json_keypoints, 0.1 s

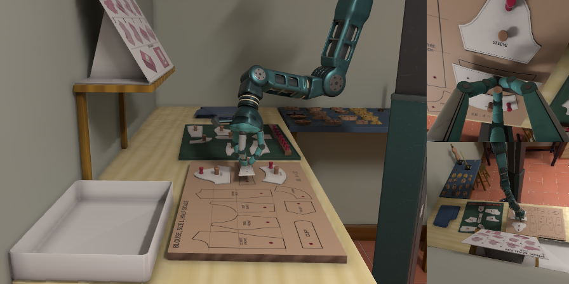R 273 362 61, 0 0 -100, 23 -97 0, 8, tips 0 -11 152, 10 6 152, -12 7 152. Base. Camera -304 1450 455, 52 -81 -27, -84 -54 0
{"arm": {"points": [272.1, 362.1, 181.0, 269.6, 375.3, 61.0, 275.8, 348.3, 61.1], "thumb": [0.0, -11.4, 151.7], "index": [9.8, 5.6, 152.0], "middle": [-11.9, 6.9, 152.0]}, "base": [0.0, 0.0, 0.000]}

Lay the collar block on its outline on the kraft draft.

{"arm": {"points": [273.3, 364.1, 164.5, 271.1, 373.1, 44.4, 276.0, 353.7, 44.5], "thumb": [0.0, -4.0, 148.0], "index": [-2.7, -1.2, 144.5], "middle": [0.5, -0.1, 144.5]}}
